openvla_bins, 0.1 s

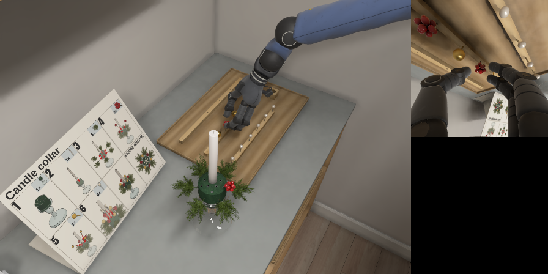R 85 -63 1190, -44 66 61, 19 73 -65, 35, tips 0 -30 177, 15 29 178, -15 28 178. Base. Camera 898, 0 -68 -73

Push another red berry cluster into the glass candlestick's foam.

126 131 132 128 128 128 59 128 128 128 128 128 128 128 128 128 128 128 128
